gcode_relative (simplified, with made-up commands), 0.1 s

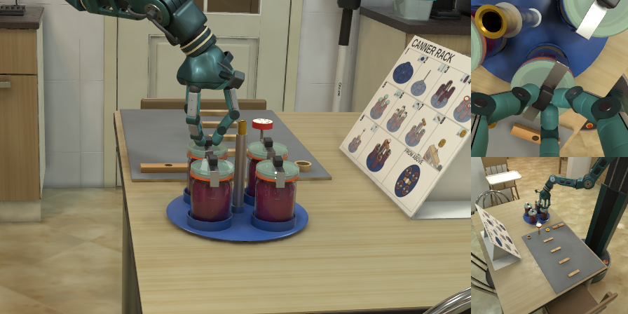R 352 -344 126, 1 0 -100, -97 26 -1, 11, tips 0 -20 153, 9 5 152, -10 6 153. Base. Camera -92 -1592 509, 36 88 -30, 93 -36 5

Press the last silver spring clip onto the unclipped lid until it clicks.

G91 G1 X0.0 Y0.1 Z4.2 A0.0 B0.0 C0.0 S0.0
M100 (index) 1.0 -0.4 0.2
M100 (middle) -1.8 1.3 1.3
